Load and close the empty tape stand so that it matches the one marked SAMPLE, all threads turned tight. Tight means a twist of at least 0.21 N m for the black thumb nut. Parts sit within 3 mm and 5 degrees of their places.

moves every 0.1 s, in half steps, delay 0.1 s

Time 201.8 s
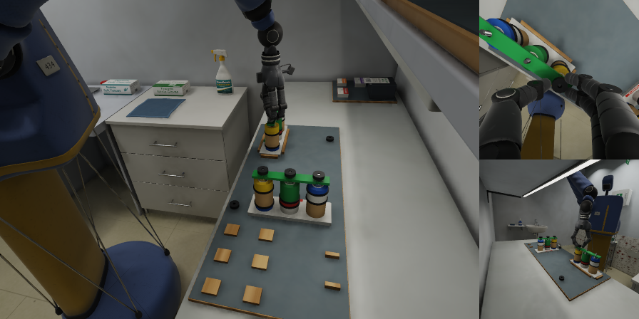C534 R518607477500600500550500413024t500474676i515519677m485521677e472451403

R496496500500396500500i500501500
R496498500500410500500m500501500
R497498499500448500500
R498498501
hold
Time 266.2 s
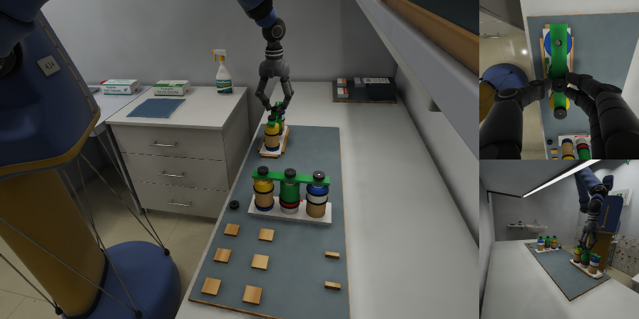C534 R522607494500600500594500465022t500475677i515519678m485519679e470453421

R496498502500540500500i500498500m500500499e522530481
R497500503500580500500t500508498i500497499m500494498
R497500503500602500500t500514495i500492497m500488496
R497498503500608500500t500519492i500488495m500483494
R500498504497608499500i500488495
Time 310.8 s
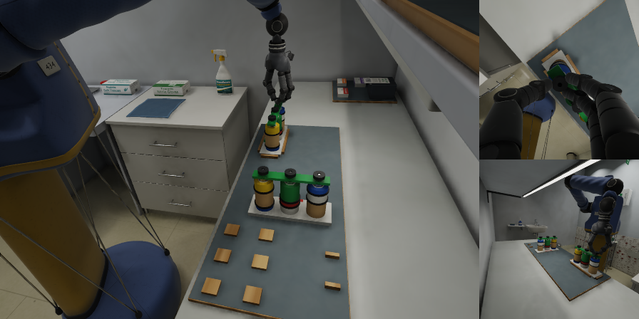C534 R527606512500600500560500420019t500477676i515520677m485517678e484485417

R498506501500506500500t500516494i500487496
R497506503500542500500m500487495
R498504505500582500500
R498504505500600500500
R498504505500604500500
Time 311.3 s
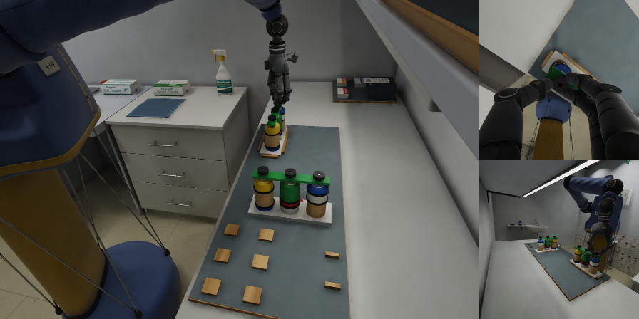C534 R527607512500600500524500403018t500478676i515520678m485517677e486490416

R497504503500602500500
R497504503500602500500e508536503
R498504505497602499500
R498504505497602499500
R498504505500602500500
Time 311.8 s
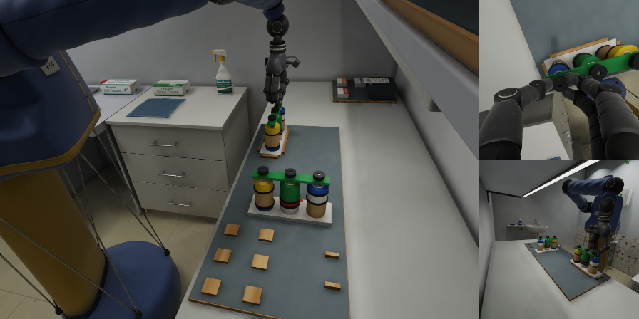C534 R528607512500600499429500430018t500478676i515520678m485517677e488500415

R497504503500602500500
R497504503499602498500
R497504503499600498500
R496504502500598500500e503528503
R496504502500598500500e502516504
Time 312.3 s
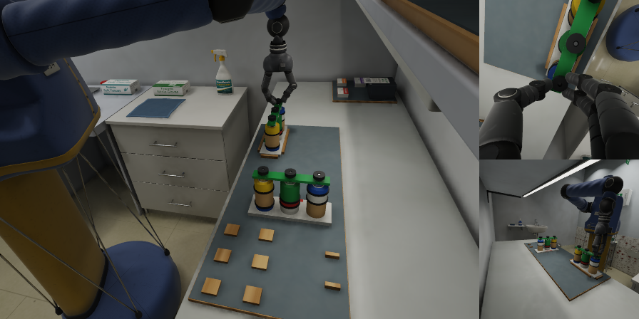C534 R528607512500600500400500506018t500477676i515520678m485516677e489507413

R496504502499598498500e501510506
R496504502499598498500e501510506
R498504501500598500500e501508506
R498504501500598500500e501508506
R496504502500598500500e501508506
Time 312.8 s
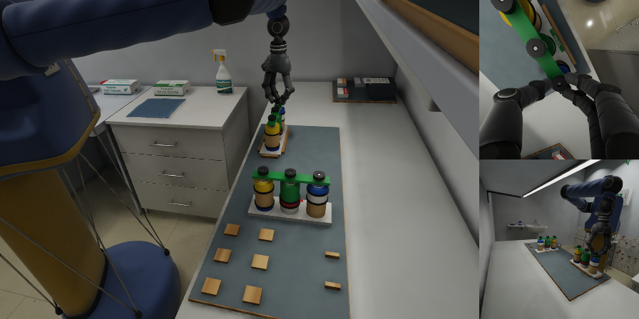C534 R528607512500600500443500582018t500477676i515519677m485516677e490508413

R496504502500598500500e501508502
R496502500500598500500e501506502
R496502500498598501500e500506504
R496504500497596499500e500508504
R494502501499596498500e501508502
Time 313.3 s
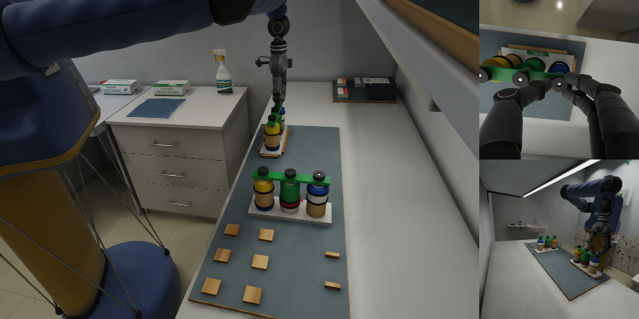C534 R528607511500600500537500593018t500477676i515519677m485515677e490508413

R494502501500598500500e501506502
R494502501500598500500e501508506
R495502502498598501500e500508504
R495502502500596500500e500504504
R495502502500566500500
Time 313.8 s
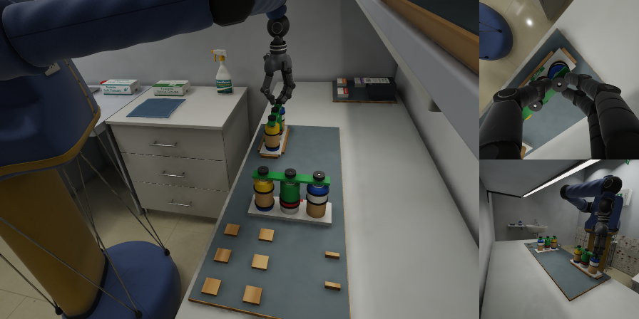C534 R528607511500600500596500529018t500477676i515519677m485516677e490508412

hold
R495502502498506501500
hold
hold
R493502503500498500500t500514495i500490496m500490496e499496503
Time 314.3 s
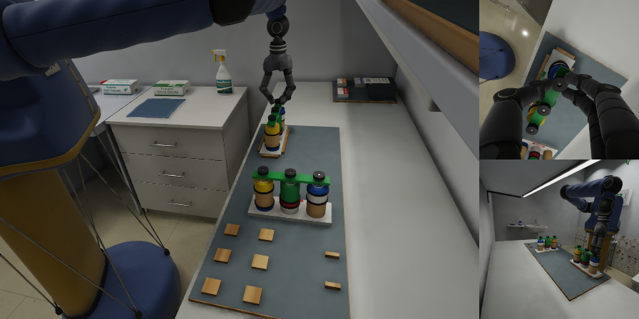C534 R528607511500600500598500517018t500477676i515519677m485516677e490508412

R491502504t500506499i500496499m500496499e498490505
R491500504500496500500t500499500i500501500m500501500e498490505
R493498503500486500500t500498500i500501500m500501500e499496507
R495498502501454502500t500496500i500502500m500502500e499496507
R495496502501420502500t500496500i500502500m500503500
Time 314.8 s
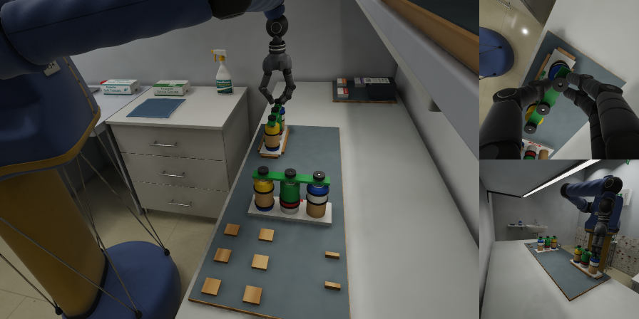C534 R527607511500600500595500532023t500475676i515522678m485519678e489505412

R496496502500404500500t500498500
R498496501500400500500e494472511
R497496499501400502500t500501500m500500499
R500494500501402502500
R499498498500402500500m500499499e492472512
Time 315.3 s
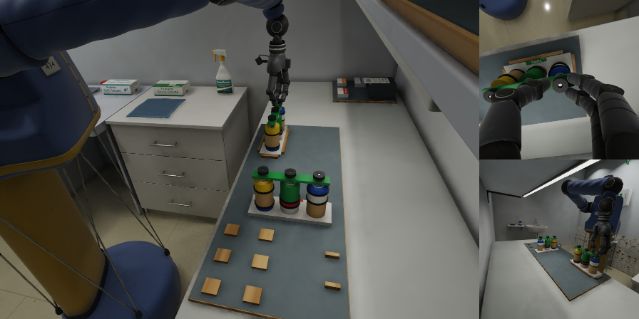C534 R527606511500600500533500595027t500473676i515524678m485522677e488497413

R500498500500400500500
R501496502500398500500
R499496503501398502500e489468516
R499498503501398502500m500499500
R501496502502398499500
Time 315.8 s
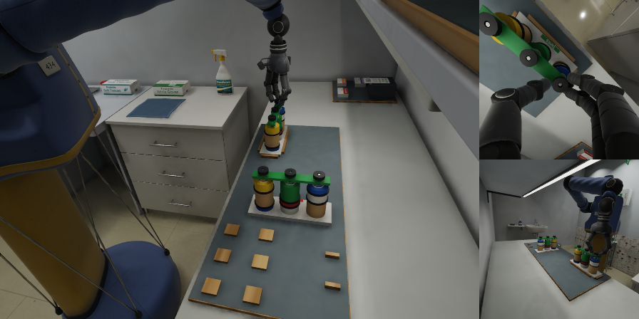C534 R528607511500600500451500587027t500474676i515524678m485522677e486489416

R501498502502398499500e487466519
R499496503500398500500
R498496505500396500500
R498496505500394500500e481464526
R499498503500392500500
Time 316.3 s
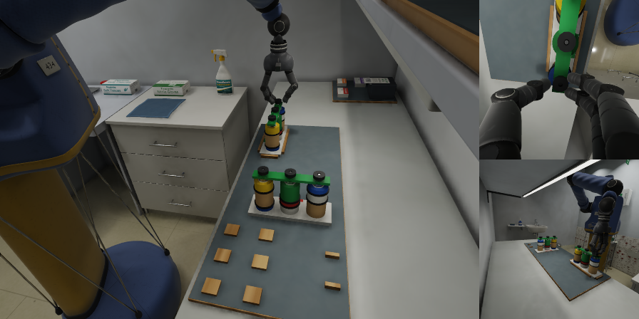C534 R528607512500600500400500499027t500474676i515524678m485521677e481477422

R499496503502392499500
R497496503503392501500e478466529
R497496503500390500500
R497496503500388500500m500499500
R496496502500388500500
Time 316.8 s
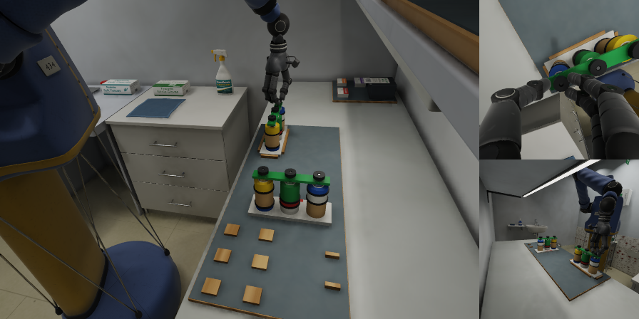C534 R528607512500600500440500420027t500474676i515524678m485522677e475467429

R498496501502388499500
R498496501502384499500e468468542
R496496502500384500500m500498500
R496496502500392500500e478484534
R496498502500400500500e497500512
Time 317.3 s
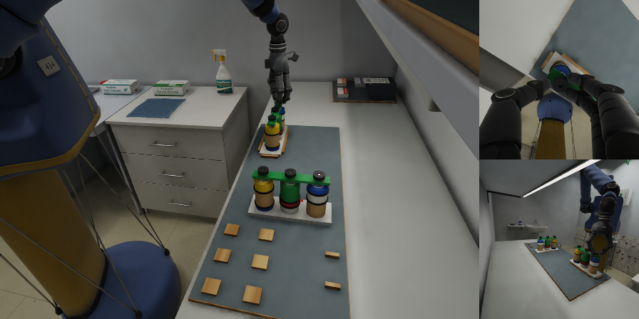C534 R527606512500600499541499409027t500474676i515524678m485522678e466457439

R497500499501404502500e505508502
R496500500501404502500e504510500
R496498500500424500500m500499499e504510500
R496496502500460500500m500499499
hold
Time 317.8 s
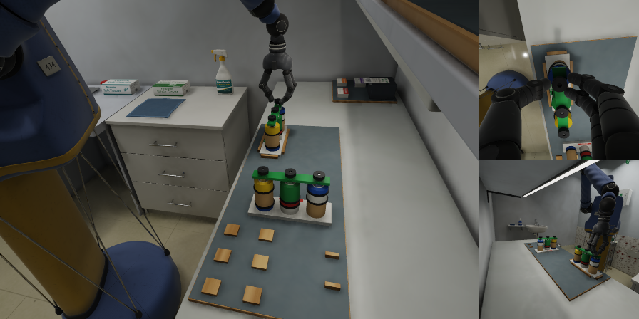C534 R527606512500600500594500466026t500474676i515524678m485521677e465455440

hold
hold
R496498502t500504500i500495500m500501501
Rm500502501e512516493
R496498502500502500500t500504500i500495500
R496498502500504500500t500504500i500495500e517520488
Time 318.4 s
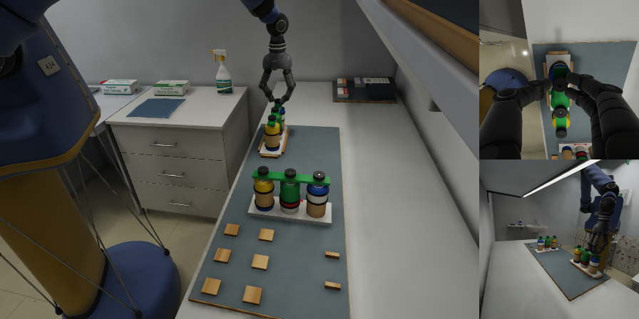C534 R527607512500600500594500466023t500476676i515520678m485523678e466457438

R497498503500504500500t500503499i500498499m500497499e517522488
R498500501500512500500t500509497i500492497m500491497e521526484
R499500503499546498500t500515494i500488495m500486496e530538474
R499498503499584498500t500516493i500487495m500486495
R499498503500604500500t500516494
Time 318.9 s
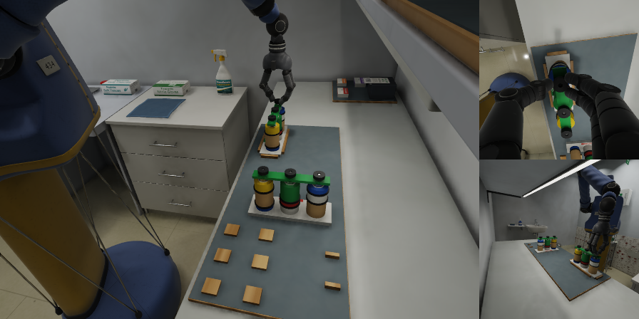C534 R527607512500600500583500444019t500479676i515519678m485521678e472463431

R499498503500610500500i500487496m500487496
R499498503498612501500i500487495
R499500503498612501500
R499500503499610498500
R498500501499608498500
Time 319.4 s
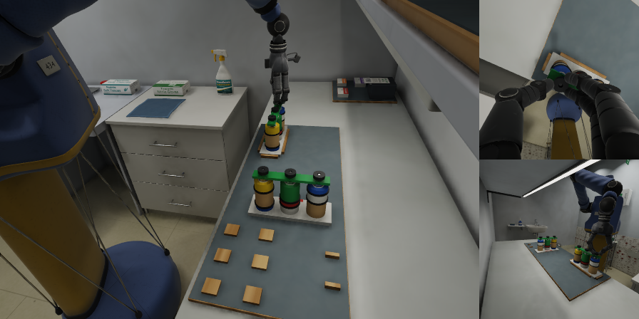C534 R527607512500600500495500400018t500479676i515519678m485521678e480475423

R498500501500608500500e520548487
R496500502498608501500
R496500502497606499500
R496500502497596499500e509532496
R496500502500588500500
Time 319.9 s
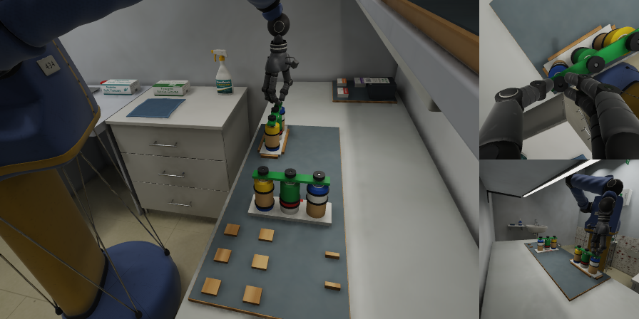C534 R528607512500600500414500449018t500479676i515519678m485521678e484485418

R496500502500588500500e509530496
R496500500500594500500
R496500500497600499500
R496500500497602499500
R494502501500602500500
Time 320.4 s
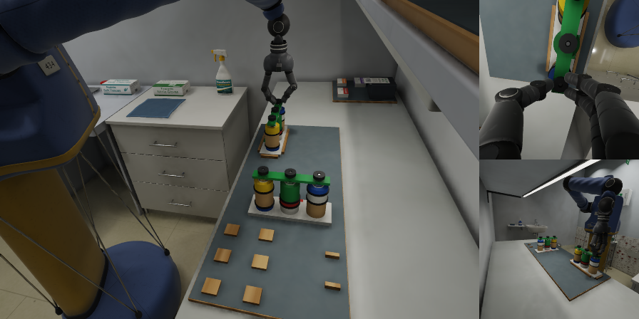C534 R528606511500600500406500534018t500479676i515518677m485520678e487494415

R494500501500600500500e507534497
R494500501498598501500
R493502503497598499500
R493502503499598498500
R494500501500598500500
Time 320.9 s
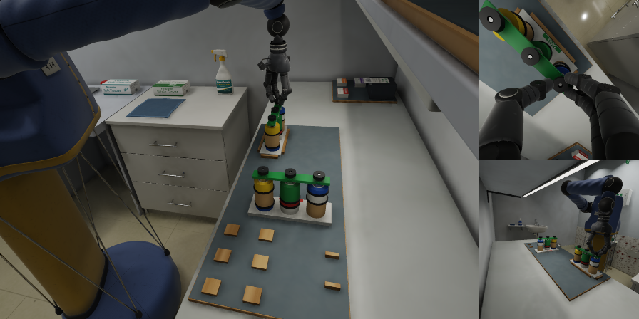C534 R527606511500600500471500596018t500479676i515518677m485520678e489502412

R492502501500598500500e504530505
R493502503498598501500
R493502503498598501500e502522504
R493502503499596498500e501516508
R493502503497594499500e500510509
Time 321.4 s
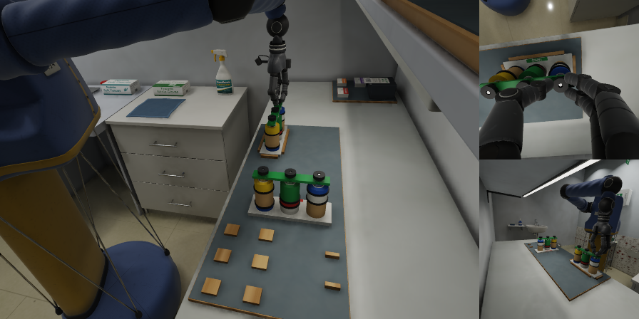C534 R527606511500600500550500586018t500479676i515518677m485521678e490507411

R493502503498594501500e499504507
R493502503500594500500e500504509
R495502502500574500500e500504504
R495502502500536500500
hold
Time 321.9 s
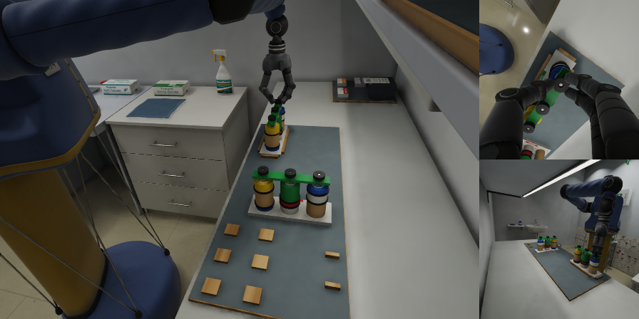C534 R527606512500600500598500518018t500480676i515519677m485521678e490507412

hold
Rt500511496i500490497m500489497
Rt500504499i500496499m500496499e498490510
R494500501500494500500t500499500i500501500m500501500
R495500502500486500500t500498500i500502500m500502500
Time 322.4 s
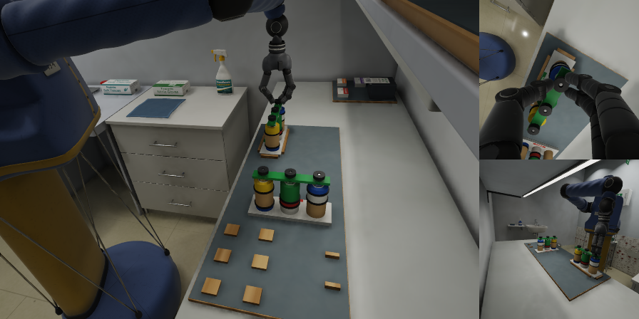C534 R527606512500600500598500518020t500479676i515521678m485523678e489505412

R496502500500454500500t500496500i500502500m500502500
R497500499500418500500t500496500i500503500m500503500
R498498501500402500500m500503500
R499496503500400500500t500498500e493470514
R500498500500402500500i500502500m500501500
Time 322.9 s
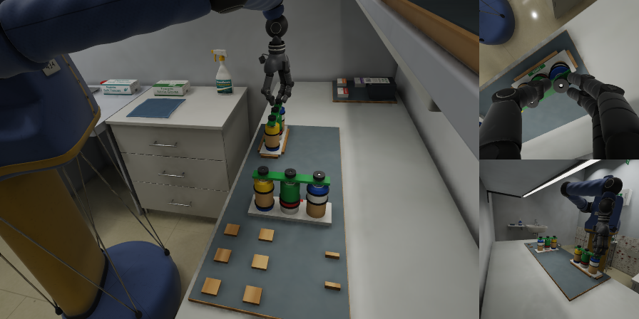C534 R526607511500600500564500577029t500474676i515524678m485527678e489500413

R502496499500402500500t500498500
R500498500501402502500e492472512
R501496502501400502500
R501496502500398500500
R499496503500398500500
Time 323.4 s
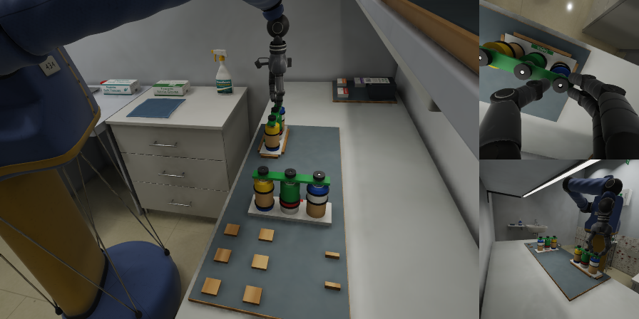C534 R527607511500600500486500599032t500472676i515526678m485527678e487493415

R499496503500398500500e488468518
R501496502502398499500
R501496502502398499500e485462522
R499498503500398500500
R498496505500396500500
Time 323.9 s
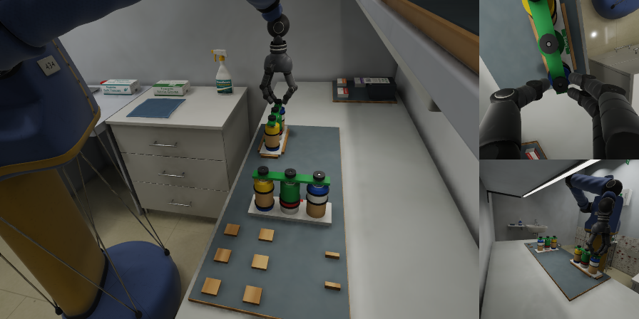C534 R528607512500600500407500537032t500472676i515526678m485527678e482480420

R500496504500394500500
R499498503500394500500e481466530
R497496503500394500500
R497496503501392502500
R495496504501390502500e474466535
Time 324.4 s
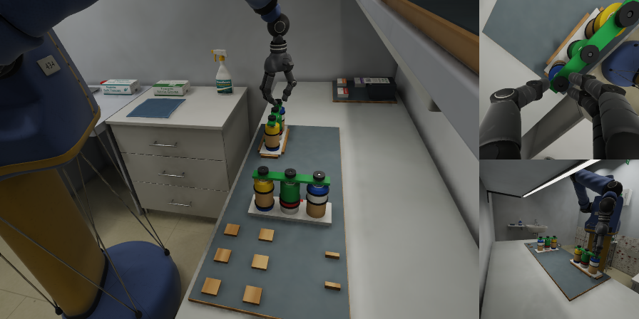C534 R528607512500600500413500451032t500472676i515526678m485527678e478472425

R497496503502388499500
R495496502502388499500
R496496502500386500500
R496498502500384500500e467468545
R495498502500386500500
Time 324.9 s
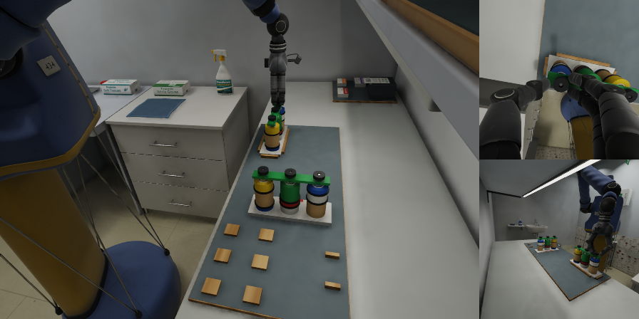C534 R527607513500600500500500400032t500472676i515526678m485527678e470461434

R495496502500392500500e481486526
R496496500501400502500e497502508
R498498496501404502500e504508500
R497500497500404500500e505508498
R496500500500424500500e504508500
